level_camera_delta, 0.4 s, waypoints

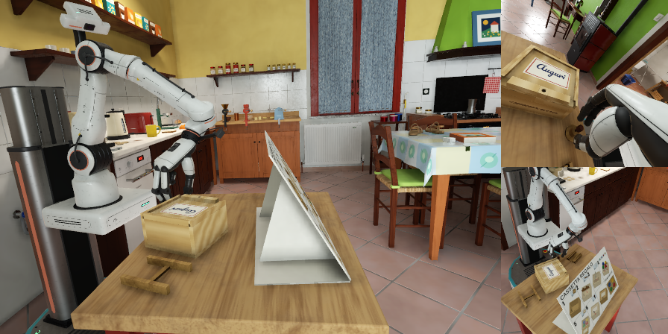R -251 296 874, -1 100 1, -72 0 -69, 29, tips 21 41 177, 34 91 178, 9 91 177, -14 57 94, -30 56 84. Base. Camera 1122, -1 23 97, 100 6 0

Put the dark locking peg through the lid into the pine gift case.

R500506501500500500498t500503500i500497500m500498500r500500500l500500500
